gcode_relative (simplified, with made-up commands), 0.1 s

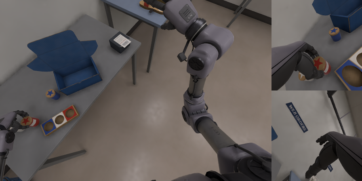R 574 -215 472, 85 20 -48, 34 48 81, 96, tips 15 -12 123, 26 105 124, 5 106 125, -16 106 122, -40 102 103. L 479 539 91, 0 0 -100, -99 -14 0, 49, tips 15 -14 125, 23 -78 126, 5 -79 126, -12 -41 59, -27 -39 53. Base. Camera 213 -18 758, 34 -11 -93, -31 -95 0

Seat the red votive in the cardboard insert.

T2 G91 G1 X0.6 Y-20.1 Z7.6 A0.0 B0.0 C0.0 S33.1
T2 M100 (thumb) 0.4 -2.4 -1.0
T2 M100 (index) -0.5 1.1 -0.5
T2 M100 (middle) 0.0 1.6 -0.6
T2 M100 (little) 0.0 -1.0 -1.7
